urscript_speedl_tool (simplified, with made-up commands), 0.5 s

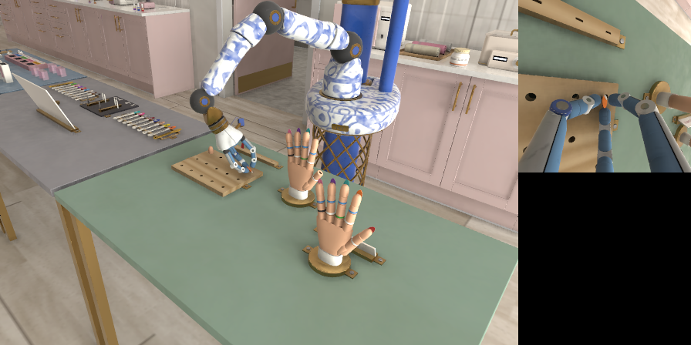R -27 586 1091, 54 84 -5, 40 -31 -86, 14, tips 0 -15 146, 13 7 146, -13 8 147. Base. Camera 622, 1 49 87, 100 -2 0

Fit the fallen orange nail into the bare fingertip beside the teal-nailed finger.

speedl(in_tool([0.000, 0.000, 0.000, 0.00, 0.00, 0.00]), a=5)
rq_move(255)
set_thumb([0.000, 0.015, 0.000])
set_index([-0.013, -0.007, 0.000])
set_middle([0.014, -0.009, 0.000])
set_base([0.000, 0.000, 0.000])
